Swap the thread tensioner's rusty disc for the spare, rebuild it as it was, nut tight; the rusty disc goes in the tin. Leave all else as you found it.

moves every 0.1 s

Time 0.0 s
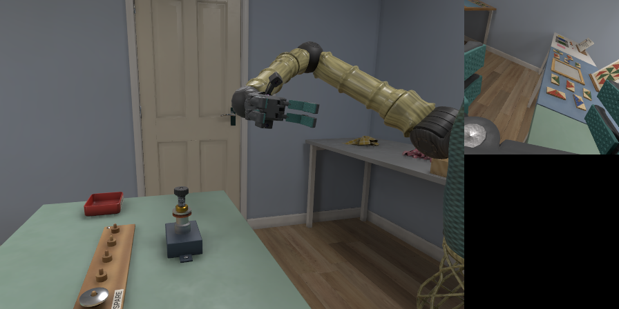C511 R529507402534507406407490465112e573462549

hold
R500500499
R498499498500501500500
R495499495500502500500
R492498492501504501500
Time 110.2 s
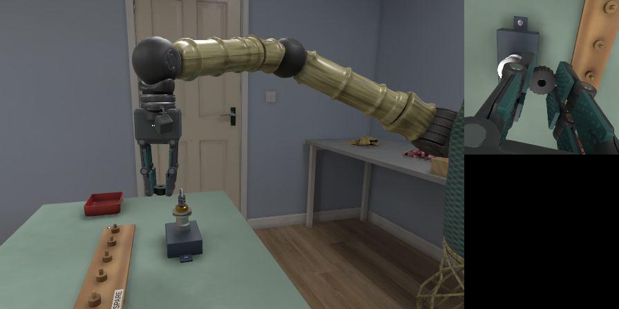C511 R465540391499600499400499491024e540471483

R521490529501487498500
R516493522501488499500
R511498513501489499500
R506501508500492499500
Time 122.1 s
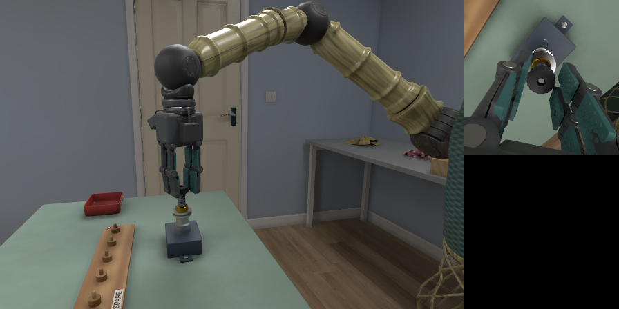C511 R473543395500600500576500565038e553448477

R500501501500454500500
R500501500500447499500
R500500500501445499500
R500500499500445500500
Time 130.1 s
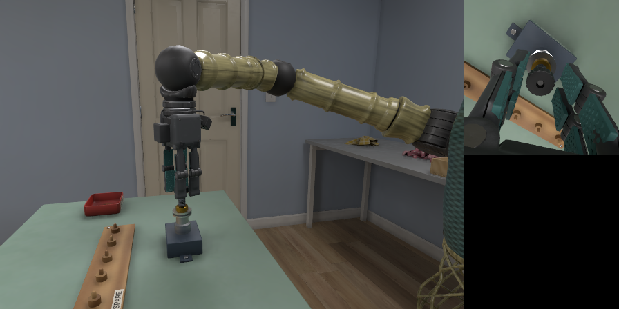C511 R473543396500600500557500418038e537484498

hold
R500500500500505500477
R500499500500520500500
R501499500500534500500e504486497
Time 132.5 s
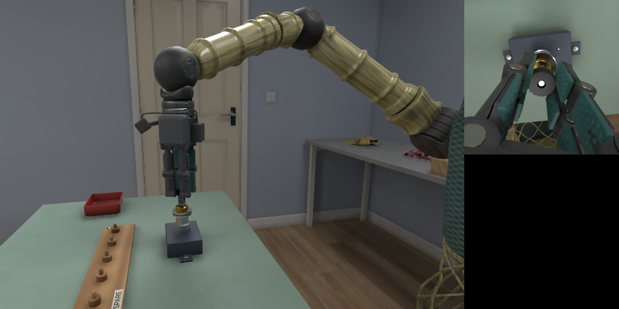C511 R473544396500600499528501596024e552450479

R503499500501554500500
R503499500501546500500e504494492
R503499499501529500514e498502502
R503499499501497499500
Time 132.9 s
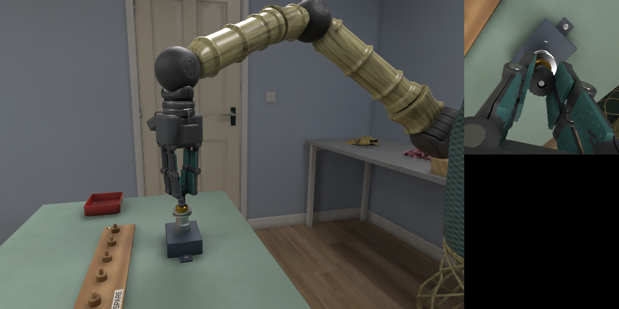C511 R473544396499600499580501560025e555446475

R503499499501470499500
R501500500500454500500
R499501501500447499500
R499500500500445499500
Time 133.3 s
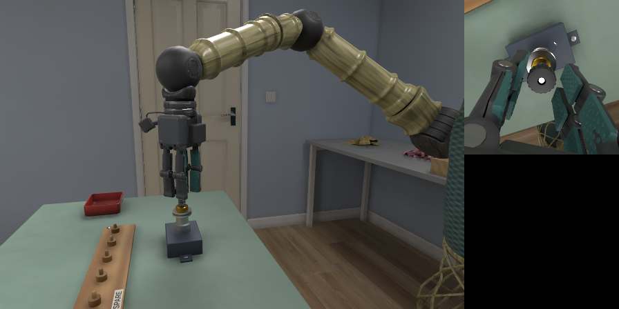C511 R473544396500600500532500595038e550453482

R500500499500444500500
R501500499500445500500
R500500500500445499500
R500500500500445499500
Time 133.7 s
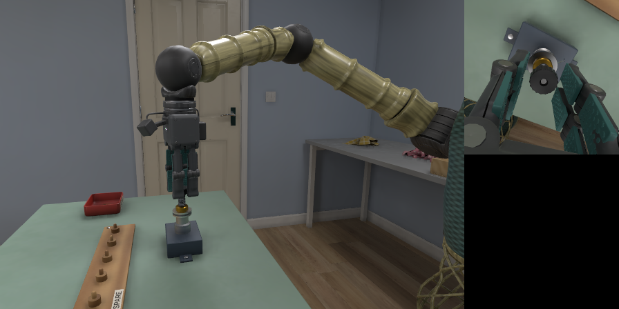C511 R473543396500600500451500587038e546461488

R500500500500446500500e493514509
R500499500500447500500
R501499499500447500500
R500501499500447499500
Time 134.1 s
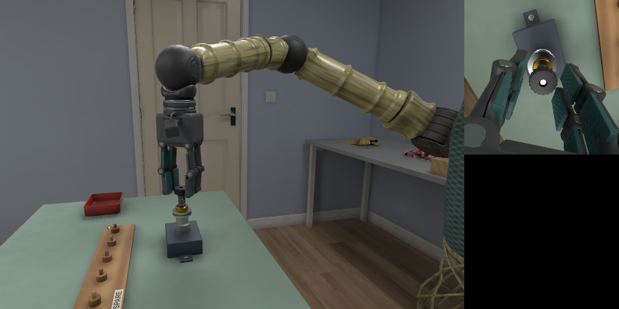C511 R473543396500600500403500524038e543468493

R500501500501447499500
R500500500501448500500
R501499499500448500500
R501499499500448499500
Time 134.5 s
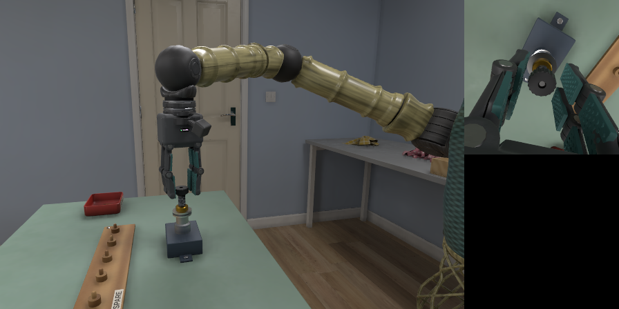C511 R473543396500600500410500456038e540474495

R500500500500448499500
R500500500500448500500
R500500500500448500500
R501499499501447500500
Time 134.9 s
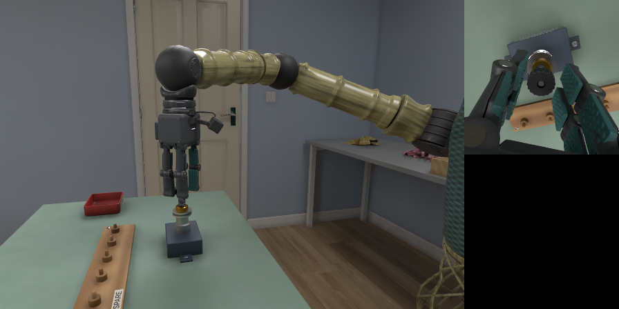C511 R473543396500600500477500403038e538480497

R500500499501447500500
R500500500500452499500
R500500500500458499500
R500500500500473500500
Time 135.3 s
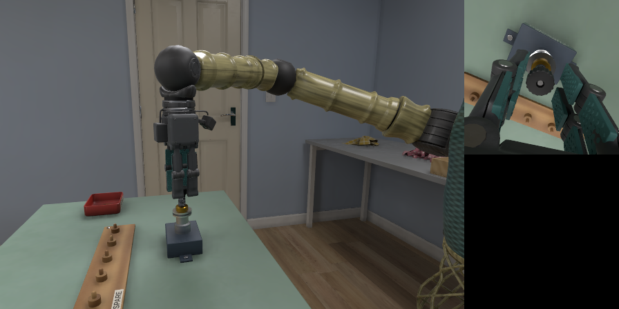C511 R473543396500600500541500409038e537484498

R501500500500489500500
hold
hold
R500500499500517500477
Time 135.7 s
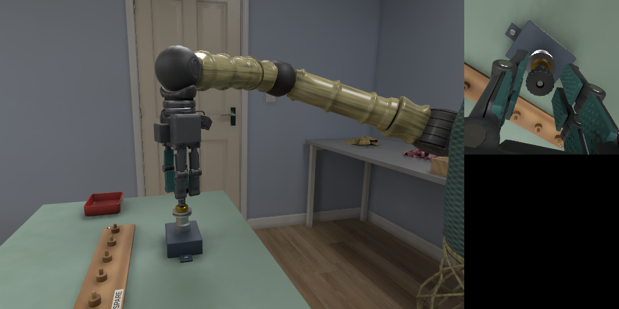C511 R473543396500600500556500417038e536485498

R500500499500534500500e504488497
R501499499500544501500e508475493
R501499499500550501500
R501499499500552500500e507481494
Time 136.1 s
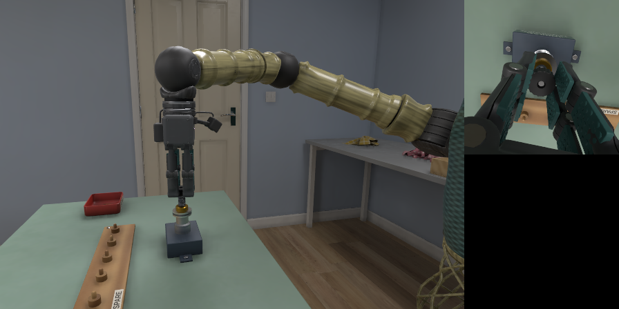C511 R473544396500600500498500400024e539477496

R501499499500552500500
R501499499500553501500
R501499499500553501500
R501499500500552501500
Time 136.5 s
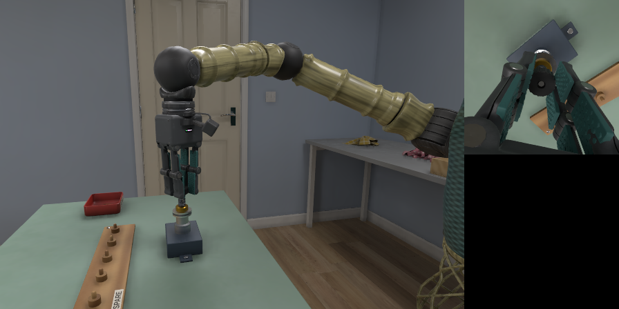C511 R473544396500600500434500425024e541471494

R502499500500552501500
R502499500500552501500
R502499500500552501500e508481491
R502499500500551501500
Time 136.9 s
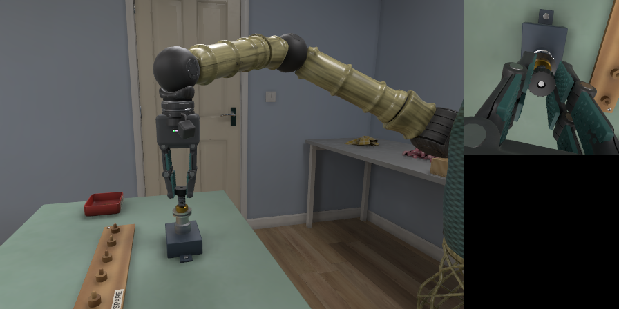C511 R473544396501600500400501503024e544465490

R502499500500549501500
R502499500501547501500e506490494
R503499500501550501500
R503499500501553500500
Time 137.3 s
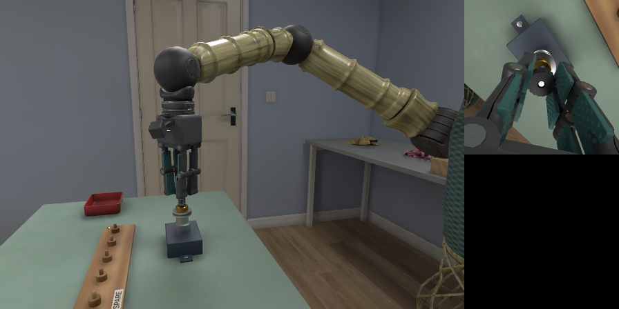C511 R473544396500600499429500571024e547459487

R503499500501555500500
R503499500501555500500
R503499500501555500500e512480481
R503499499501554500500
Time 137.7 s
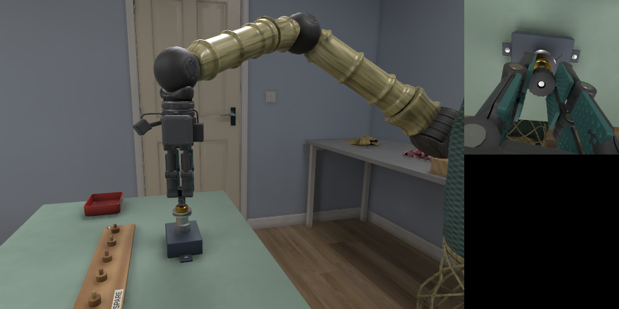C511 R473544396500600499505501600024e551452481

R503499499501555500500
R503499499501554500500
R503499499501547500500e509488486
R503499499500534500514e501499500
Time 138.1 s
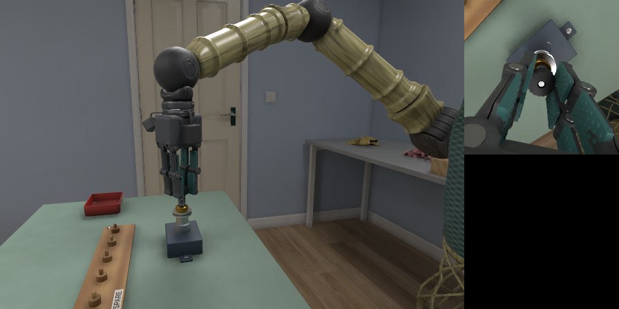C511 R473544396500600500568500573024e555446474

R503499499500504500500e494508511
R502499500500474500500
R500500500500455500500
R500501500501447499500
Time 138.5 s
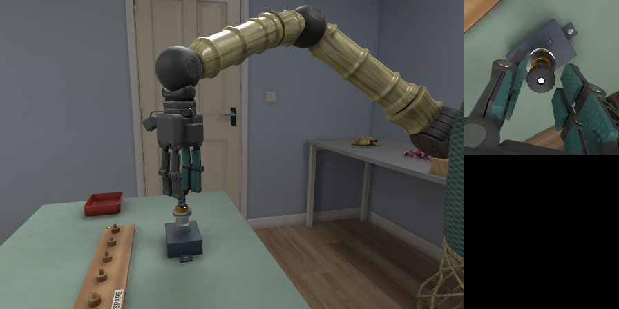C511 R473544396500600500554500584038e552450480

R500500499501445499500
R500500499500445500500
R500500500499445500500
R500500500500445499500
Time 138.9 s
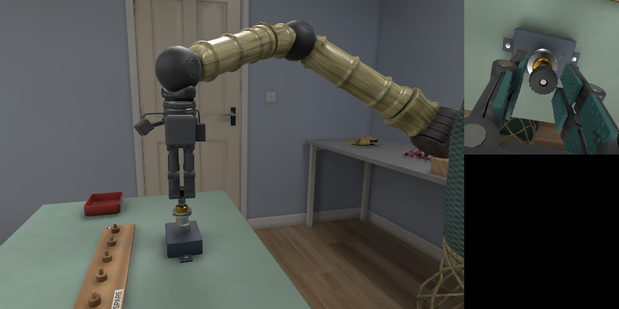C511 R473544396500600500484500599038e547459487

R500500500500445499500
R501500499500446500500
R501500500500446500500
R500499500500447499500
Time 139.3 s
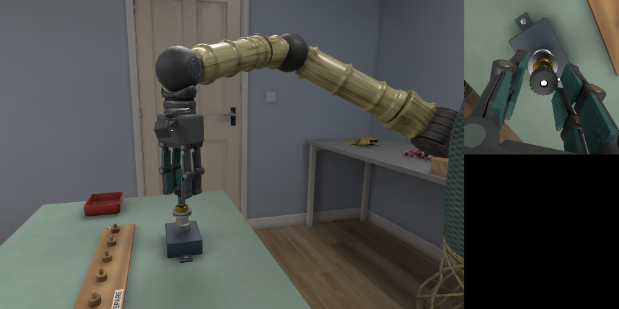C511 R473544396500600500412500547038e543466492

R500500499500447499500e494513505
R500500500500448500500
R501500500500448500500
R500500500501448500500
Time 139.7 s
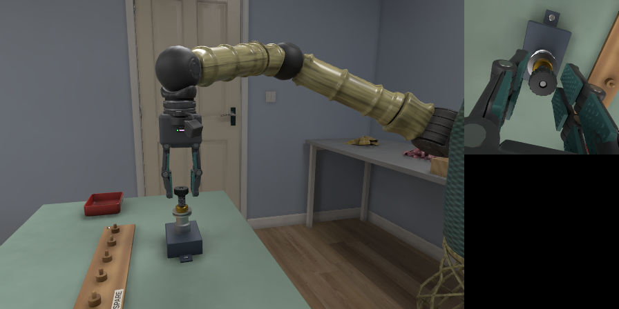C511 R473544396500600500405500470038e541472495

R500500499501447500500
R500500499500447499500
R500500500500448499500
R500501500500448500500
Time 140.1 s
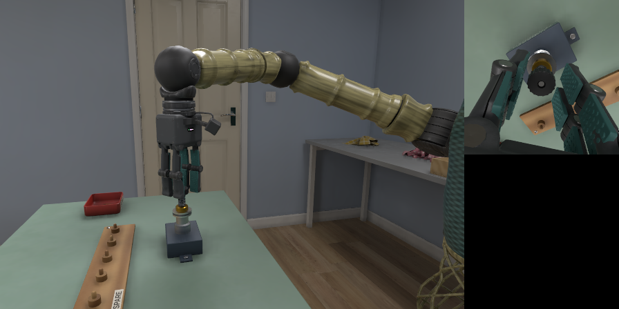C511 R473544396500600500455500411038e538478497

R501500499501447500500
R501499499501448500500
R500499500500451500500
R500500500500456499500
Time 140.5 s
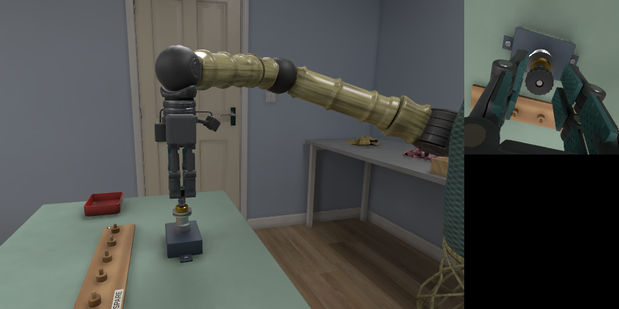C511 R473543396500600500531500405038e537483498

R500501500500469499500
R501500499500486500500
hold
hold
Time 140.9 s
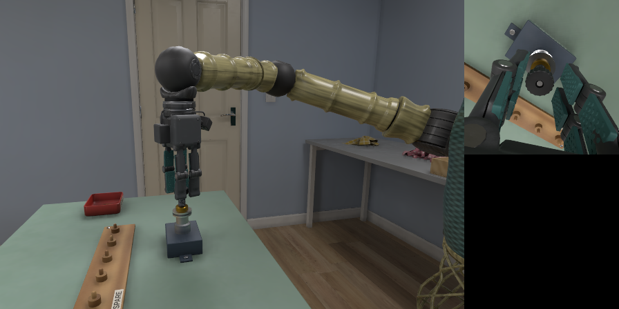C511 R473544396500600500556500417038e536485498

R500500500500500500500
hold
hold
R500499499500500500477
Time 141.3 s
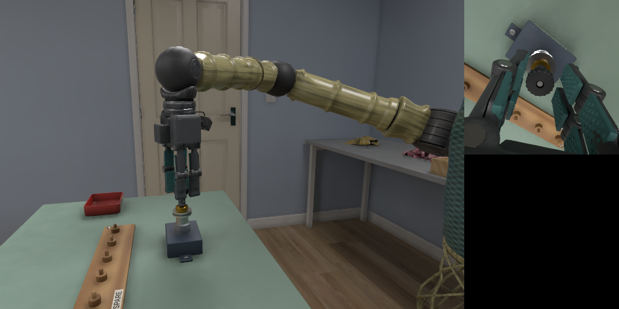C511 R473544396500600500556500417038e536485498

hold
hold
hold
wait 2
R501500499500511500500
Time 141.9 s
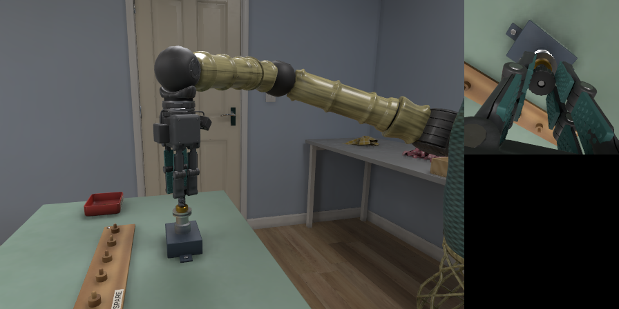C511 R473544396500600500556500417024e536485498

R501500499500530500500
R502500499500545500500e507480495
R502500499500551500500e509473493
R502500499500553501500
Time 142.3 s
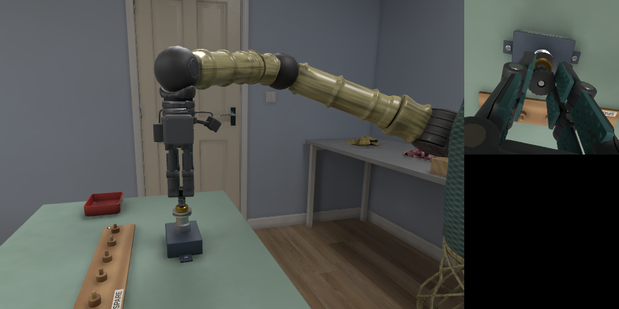C511 R473544396500600500501500400024e539478496

R502500499500552501500
R502500499500553500500
R502500499500553500500
R502500499500553501500e507484494
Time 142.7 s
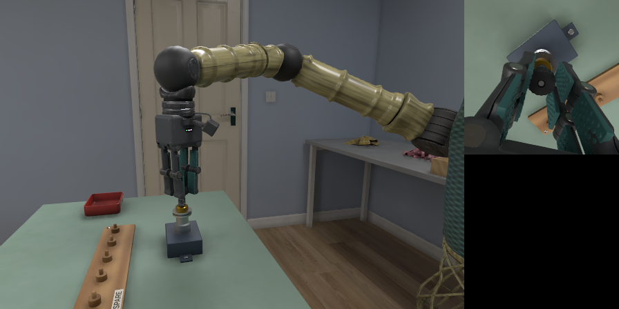C511 R473544396500600500429500429024e541472494

R502500499500553501500
R502500500500553501500
R502500500500553501500e508483493
R502500500500553501500
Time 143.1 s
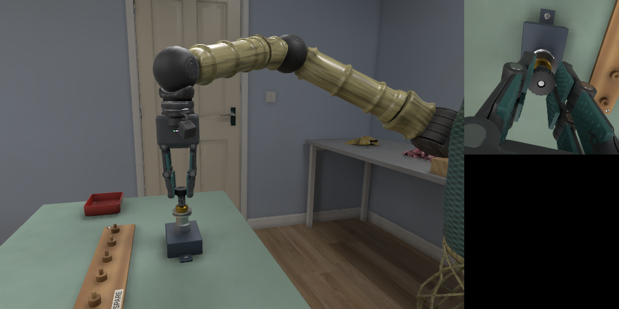C511 R473544396501600500400501501024e543465491

R502500499500550501500
R502500500500548501500
R503500500500549501500e506488493
R503500500501552501500
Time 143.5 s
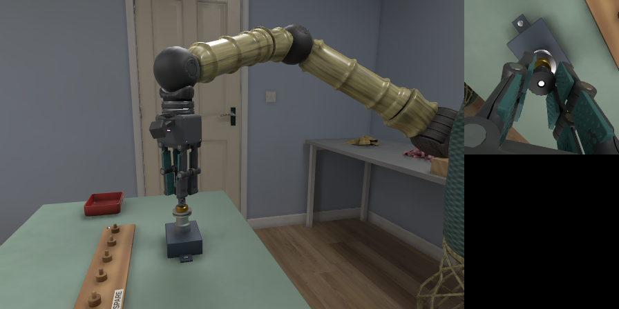C511 R473544396500600499427501569024e546460488

R503500499501554501500
R503500499501556500500
R503500499501556500500
R503500500501556500500e512480480
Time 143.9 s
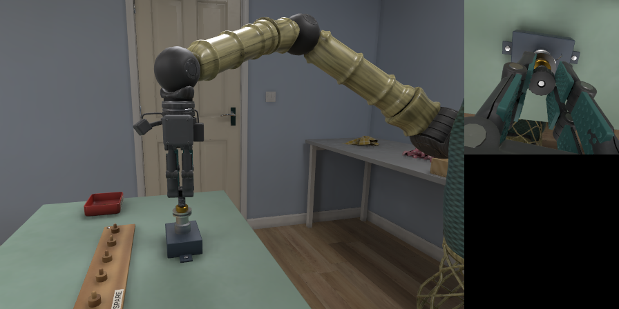C511 R473544396500600499501501600024e550453482

R503500499501546500500
R500499500500484500500
hold
R500499500
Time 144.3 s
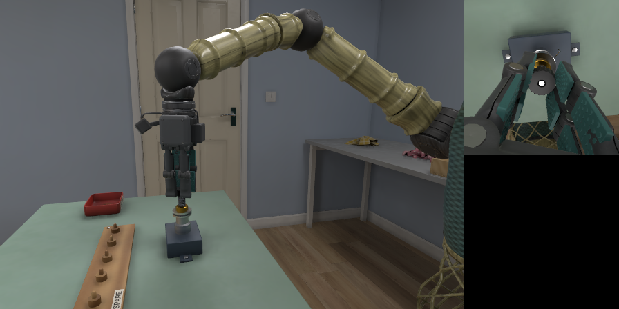C511 R473544396500600500510500600024e551452481

hold
hold
R500499499500507500500
R500499500500515500500
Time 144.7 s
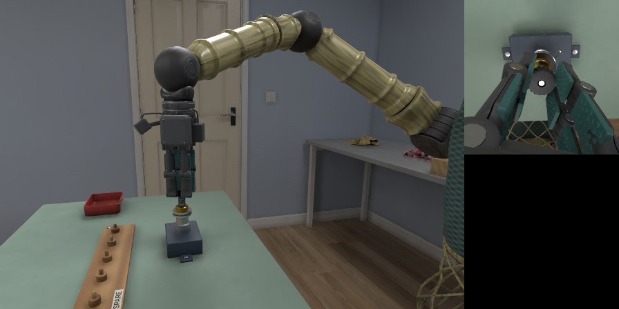C511 R473544396500600500511500599024e551452481

R500499500500518500500
R500499500500516500500
R500499500500511501500
hold
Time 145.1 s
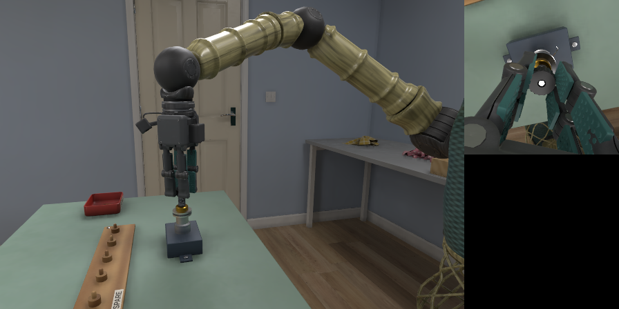C511 R473544396500600500531500595024e552450479

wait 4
R500498500
hold
hold
R500498500499509500500
R500498500499515500500
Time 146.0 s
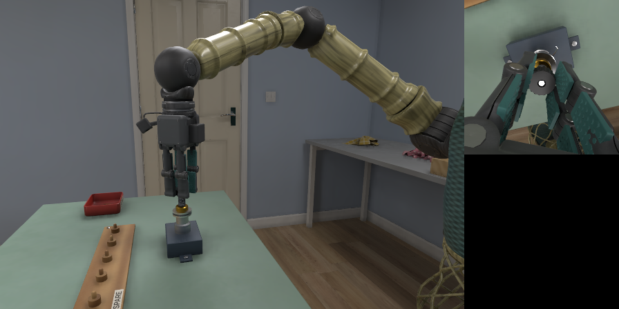C511 R473544396500600500533500594024e552450479

R500498500500512500500
hold
hold
R500498500500502500517
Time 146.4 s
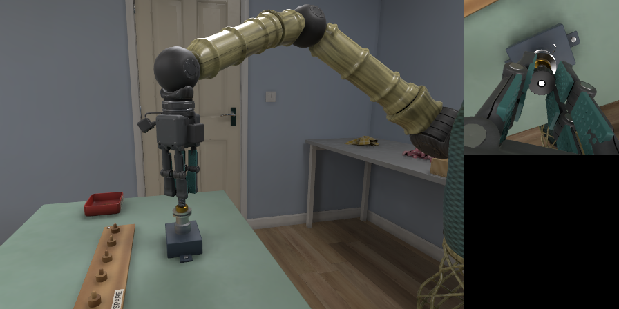C511 R473544396500600499544501590024e553449478

hold
hold
hold
R500500500500500501500
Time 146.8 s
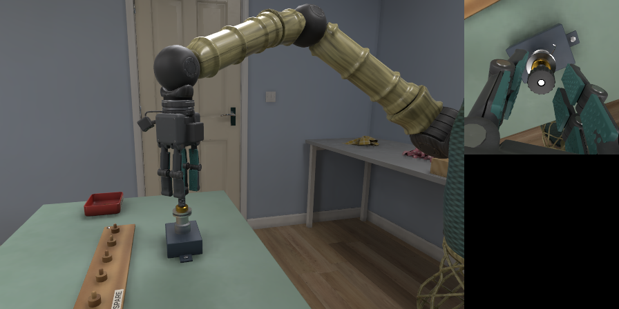C511 R473543396500600499545501589041e553449478

R501498500500497503500
R503494501499494506500
R506487502499491509500
R510481504499488511500
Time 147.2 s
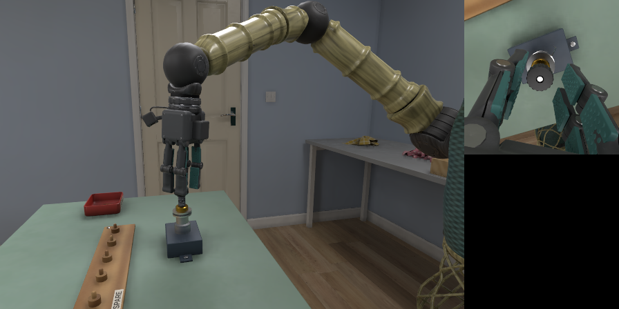C511 R474541396492600498537505593041e556445481

R515476505499487512500
R518473507499488512539
R520472508499488512500e530474525
R520472509498488512500e530476526
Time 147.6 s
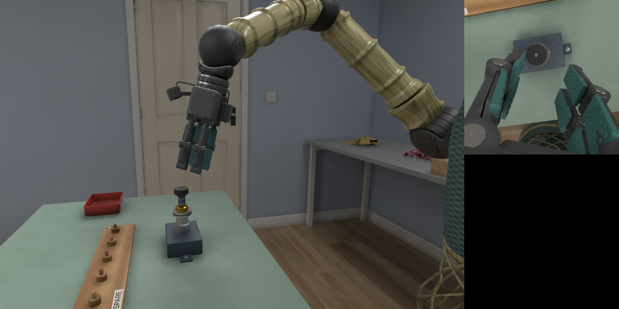C511 R481530399474596493518511598055e567434491

R518475508499487511500
R515479506499487511500
R511484504499488512500
R509486504499489511500
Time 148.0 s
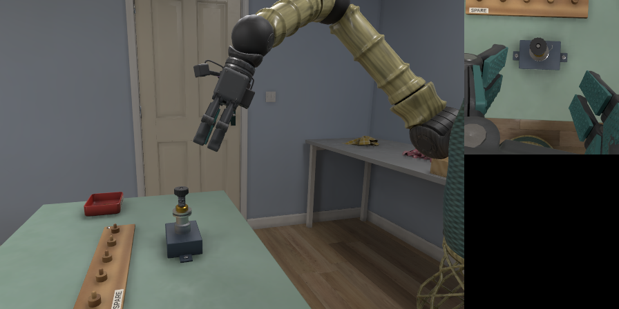C511 R487521402461591486499514599080e578427502

R506490502499490509500
R502495501499492507500
R500498500499495504500
R500499499
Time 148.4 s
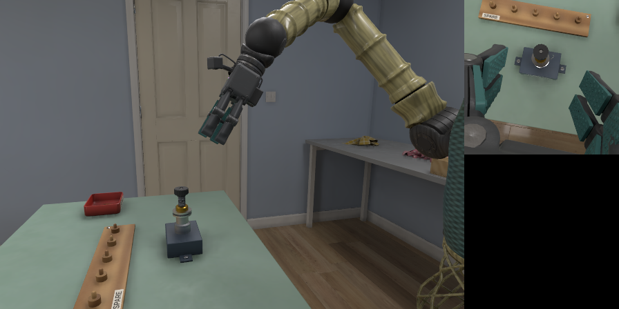C511 R489518403451585479483515597080e582426507

hold
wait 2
R500500500
R500501500
hold
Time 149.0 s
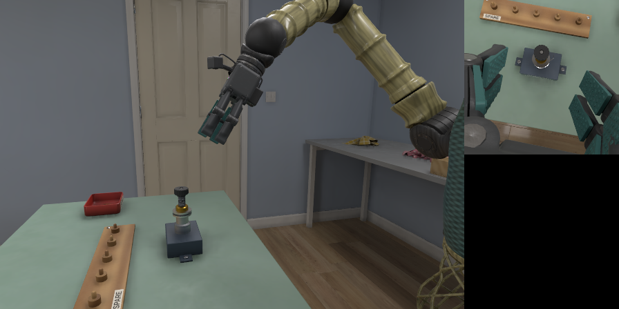C511 R489518403451585478483515597080e581426507

hold
hold
hold
hold
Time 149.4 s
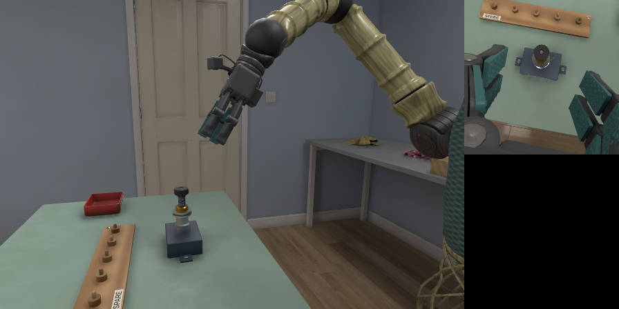C511 R489518403451585478483515597080e581426507

hold
hold
hold
hold
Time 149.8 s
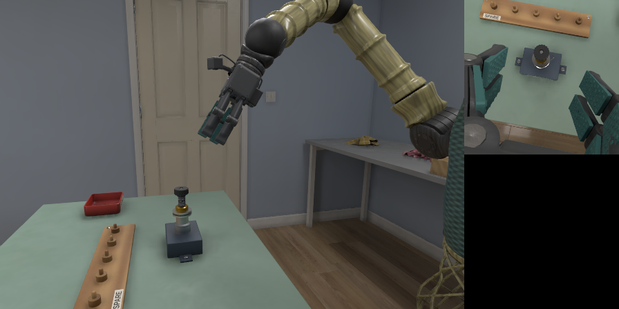C511 R489518403451585478483515597080e581426507

done
